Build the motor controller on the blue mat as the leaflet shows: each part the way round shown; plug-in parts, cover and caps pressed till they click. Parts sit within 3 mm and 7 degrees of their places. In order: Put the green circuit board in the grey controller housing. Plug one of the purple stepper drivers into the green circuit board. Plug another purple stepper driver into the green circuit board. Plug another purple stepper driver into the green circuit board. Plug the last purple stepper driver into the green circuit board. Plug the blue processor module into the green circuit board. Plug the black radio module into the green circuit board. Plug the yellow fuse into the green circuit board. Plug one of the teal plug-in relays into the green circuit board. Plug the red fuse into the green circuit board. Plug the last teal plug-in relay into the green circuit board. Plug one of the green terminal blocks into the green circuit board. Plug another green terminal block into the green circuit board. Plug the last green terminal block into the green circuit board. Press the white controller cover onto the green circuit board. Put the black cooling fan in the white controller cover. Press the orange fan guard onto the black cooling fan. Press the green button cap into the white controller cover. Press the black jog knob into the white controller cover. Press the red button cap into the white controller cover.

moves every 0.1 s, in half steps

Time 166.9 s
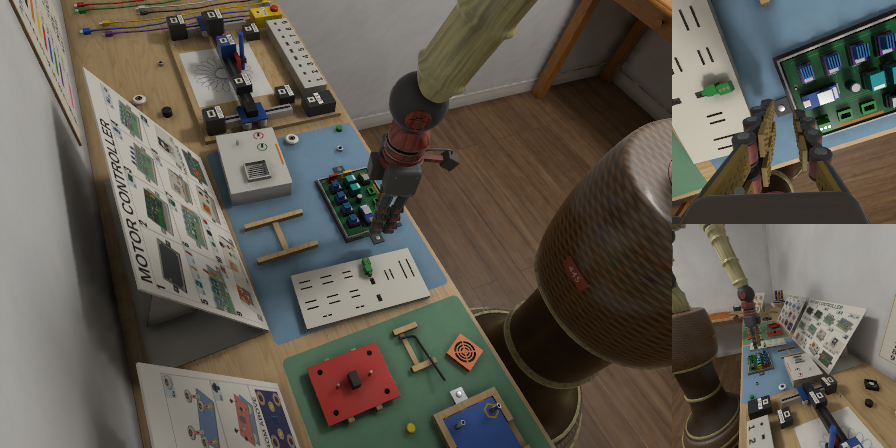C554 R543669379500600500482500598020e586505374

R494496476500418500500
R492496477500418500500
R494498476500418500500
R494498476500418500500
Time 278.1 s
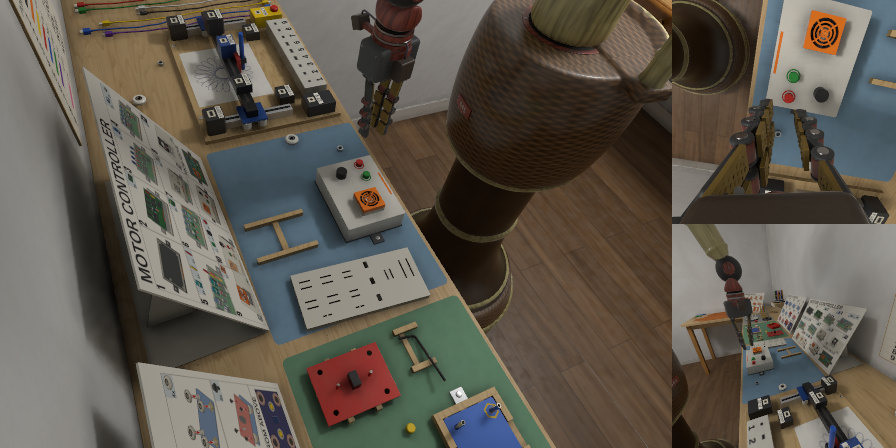C554 R537645419499600499422499438025e582484444

R550468523501498497540
R542488520501498497537
R523498512
hold
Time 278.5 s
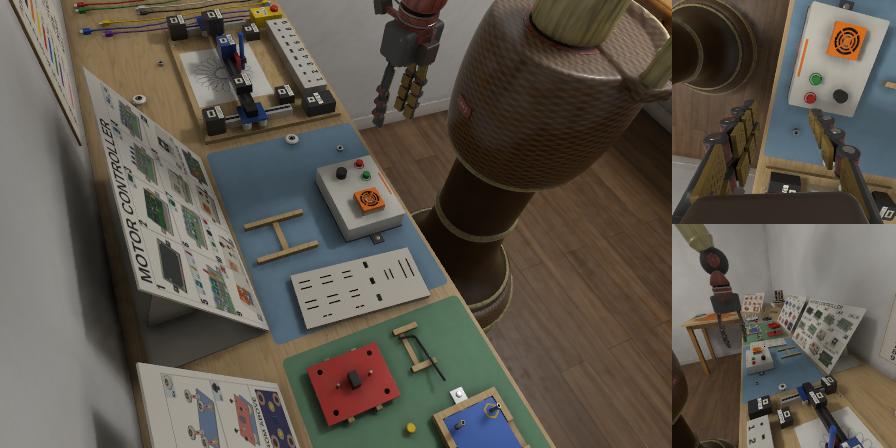C554 R545641423500600500422499437059e588479447

hold
hold
hold
hold
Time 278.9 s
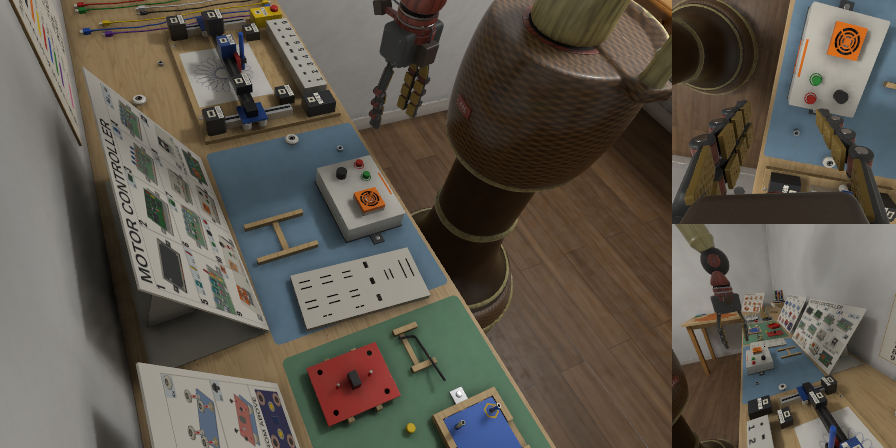C554 R545641423500600500422500437070e588479447

hold
hold
R502498504
hold
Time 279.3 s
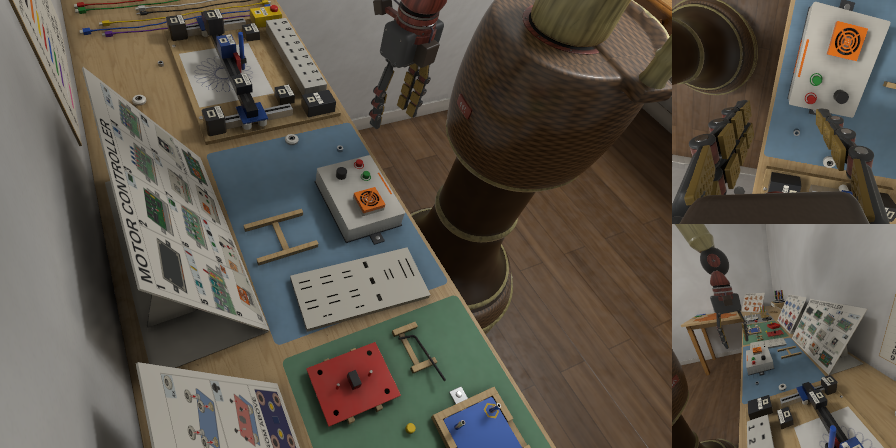C554 R545641423500600500422500437070e588479447

hold
hold
hold
hold
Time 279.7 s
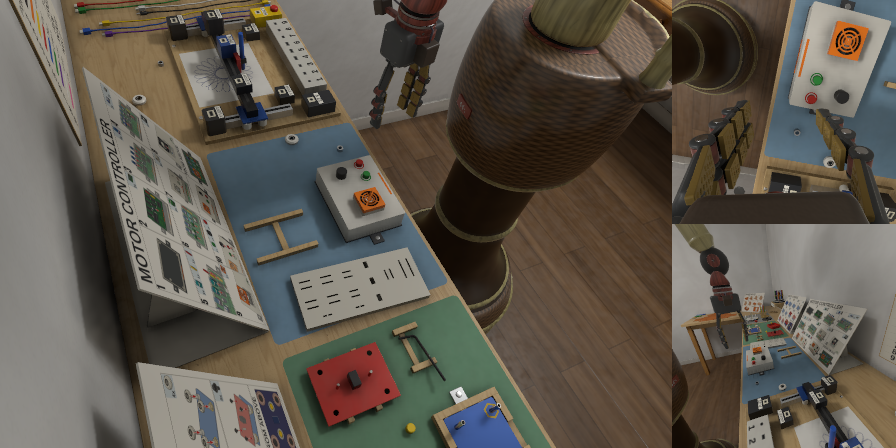C554 R545641423500600500422500437070e588479447

done
